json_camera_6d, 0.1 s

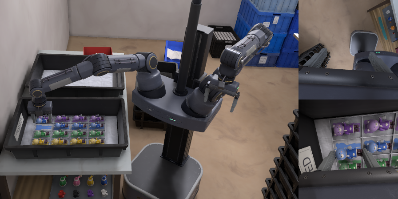R -551 107 1678, -11 71 69, 99 1 15, 70. L 300 19 1399, -9 80 59, -86 -36 35, 110. Base. Camera 1184, 9 -80 -59
{"right": {"position": [-0.551, 0.107, 1.678], "rotation": [-0.101, -0.700, 0.707, 0.989, 0.007, 0.148], "gripper": 0.070}, "left": {"position": [0.300, 0.019, 1.399], "rotation": [-0.497, 0.475, -0.726, -0.863, -0.361, 0.355], "gripper": 0.110}, "base": [0.000, 0.000, 0.000]}

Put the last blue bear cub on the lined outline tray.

{"right": {"position": [-0.551, 0.120, 1.688], "rotation": [-0.101, -0.703, 0.704, 0.989, 0.005, 0.146], "gripper": 0.062}, "left": {"position": [0.300, 0.019, 1.399], "rotation": [-0.497, 0.474, -0.727, -0.863, -0.361, 0.355], "gripper": 0.110}, "base": [0.000, 0.000, 0.000]}
